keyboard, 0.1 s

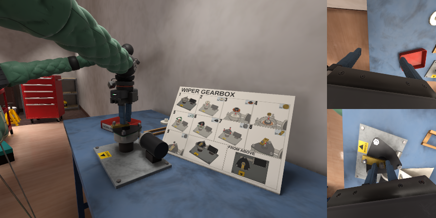R -144 185 607, 0 100 0, 42 0 91, 25. L -259 59 1185, 0 100 0, 44 0 -90, 110. Camera 1183, 1 22 98, 100 -3 0

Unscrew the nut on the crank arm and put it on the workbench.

R> x25
